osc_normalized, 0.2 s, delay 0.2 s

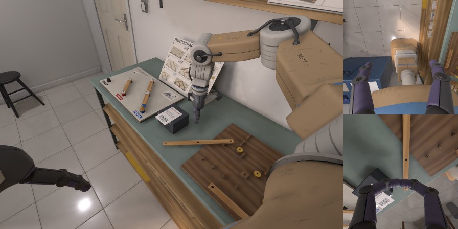R 413 -467 139, 0 0 -100, -72 70 0, 0, tips 0 -8 129, 0 5 130. L 285 48 350, -1 0 -100, 0 -100 0, 126, tips 0 75 146, 0 -74 147. Base. Head -40 42. Camera 83 -56 640, 56 -48 -67, -64 -77 0

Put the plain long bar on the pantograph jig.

[-0.069, -0.006, 0.002, -0.003, 0.058, 0.041, 0.91, 0.000, -0.066, 0.013, 0.000, 0.077, 0.016, 0.002, 0.001, -0.001, 0.000, 0.000, 0.000, -1.00, 0.000, 0.000, 0.000, 0.000, 0.000, 0.000, 0.000, 0.000, 0.000, 0.000, 0.000]
